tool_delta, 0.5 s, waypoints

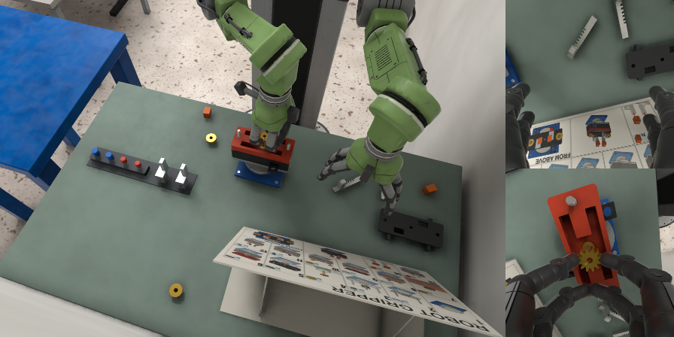R 39 668 443, 0 100 0, 52 0 85, 21, tips 18 -18 146, 18 19 146, -18 7 142, -18 -6 142. L 215 654 317, 0 100 0, 85 0 -52, 126, tips 18 74 147, 18 -74 146, -18 -75 147, -18 74 146. Base. Camera 1603, 0 88 48, 100 1 0

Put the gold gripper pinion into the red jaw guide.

R501499508501500501485t500512496i500483494m500496498r500503498 L500500500500500500500t500500500i500500500m500500500 B500500500
